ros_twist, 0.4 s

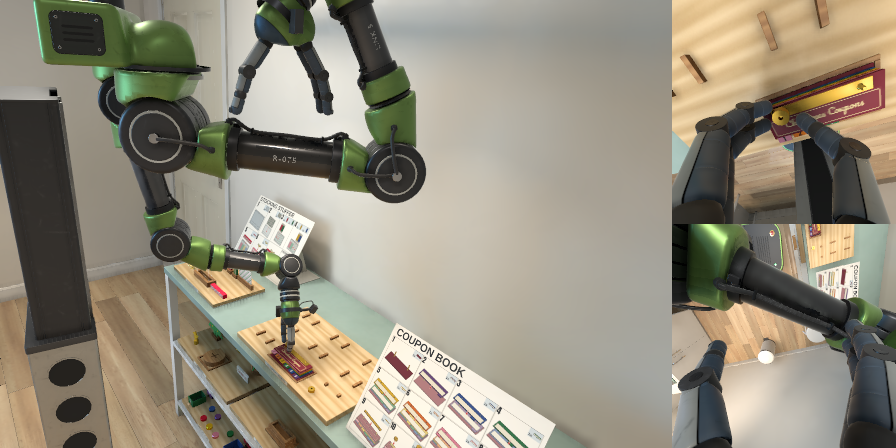R 234 -344 1628, 0 0 -100, 100 0 0, 126, tips 0 -75 146, 12 74 147, -12 74 147. L 450 52 867, 1 4 -100, -31 -95 -4, 26, tips 0 22 146, 12 -21 146, -12 -21 147. Base. Camera -66 -999 1707, 50 79 -35, 86 -51 6

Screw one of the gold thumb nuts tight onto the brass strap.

right_twist: {linear: {x: 0.000, y: 0.000, z: 0.000}, angular: {x: 0.00, y: 0.00, z: 0.00}}
right_gripper: {position: 0.126}
right_thumb: {thumb_x: 0.000, thumb_y: 0.000, thumb_z: 0.000}
right_index: {index_x: 0.000, index_y: 0.000, index_z: 0.000}
right_middle: {middle_x: 0.000, middle_y: 0.000, middle_z: 0.000}
left_twist: {linear: {x: 0.000, y: 0.000, z: 0.000}, angular: {x: 0.00, y: 0.00, z: 0.00}}
left_gripper: {position: 0.010}
left_thumb: {thumb_x: 0.000, thumb_y: -0.023, thumb_z: 0.000}
left_index: {index_x: 0.000, index_y: 0.021, index_z: 0.000}
left_middle: {middle_x: 0.000, middle_y: 0.024, middle_z: 0.000}
cmd_vel: {linear: {x: 0.000, y: 0.000}, angular: {z: 0.000}}
